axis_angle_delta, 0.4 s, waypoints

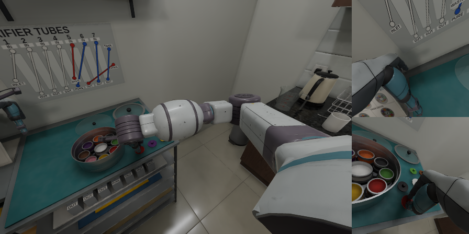R 646 -195 889, 0 0 -100, 81 -59 -1, 0, tips 21 42 153, 24 71 154, 9 54 90. L 1033 187 998, 0 -1 -100, -100 -7 0, 86, tips 21 14 152, 22 -129 153, 9 -55 93. Base. Camera 196 -55 1420, 60 -50 -62, -64 -77 0

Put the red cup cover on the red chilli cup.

right position: 0.6 0.8 5.0; rotation: -0.61 -0.43 0.66 0.5; gripper: 0.0; thumb: 0.1 1.1 -0.3; index: 0.2 -0.9 -0.3; middle: 0.0 0.0 -0.6
left position: -0.1 0.0 -0.1; gripper: 8.2; thumb: 0.0 -0.3 0.0; index: 0.0 0.2 0.1; middle: 0.0 0.0 0.0
base: 0.0 0.1 0.0
